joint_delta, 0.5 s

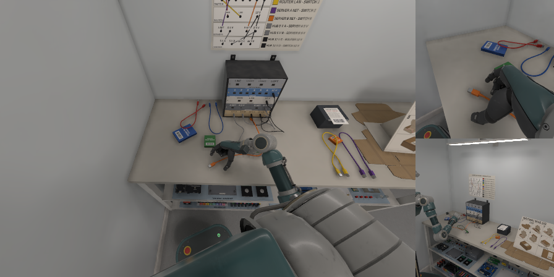R joints -14 23 16 116 66 -78 -8, 380 -189 31, -16 53 -83, 96 29 1, 53, tips 15 0 124, 15 93 125, 6 44 75, -10 40 66, -21 39 60. Torso joints 722. Base. Camera 118 -32 633, 53 -21 -82, -37 -93 0

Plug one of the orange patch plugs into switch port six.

R506437457530381588528501i500500500m500500500r500500500l500500500 B500500500
